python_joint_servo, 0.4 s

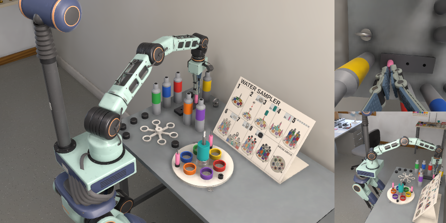R joints -21 62 -15 47 14 72 80, 683 174 92, 0 0 -100, -94 -33 0, 4. Torso joints 292. Base. Camera -561 -1100 1264, 51 62 -59, 77 -64 0
arm.servo_j([-0.362, 1.086, -0.264, 0.816, 0.246, 1.264, 1.398])
arm.gripper.move(0.004)
torso.move(0.292)
base.move(0.000, 0.000, 0.000)

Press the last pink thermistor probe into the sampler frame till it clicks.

arm.servo_j([-0.360, 1.052, -0.267, 0.793, 0.241, 1.321, 1.401])
arm.gripper.move(0.000)
